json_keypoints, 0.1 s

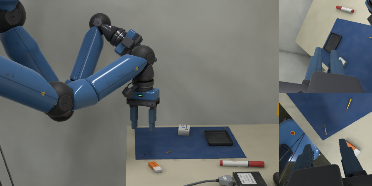R 496 239 106, 0 0 -100, 97 -26 0, 50. L 507 385 284, 82 -21 -54, -57 -35 -74, 16. Camera 656 -1156 626, -12 95 -28, 99 12 -1
{"right": {"points": [495.9, 239.8, 225.7, 462.4, 248.4, 105.7, 529.7, 230.5, 105.8]}, "left": {"points": [409.1, 409.6, 348.0, 496.9, 378.5, 270.2, 517.6, 391.4, 296.9]}}

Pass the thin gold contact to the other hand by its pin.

{"right": {"points": [495.9, 239.0, 206.3, 462.3, 247.6, 86.3, 529.6, 229.7, 86.4]}, "left": {"points": [409.3, 409.8, 328.6, 497.2, 378.7, 250.8, 517.9, 391.5, 277.5]}}
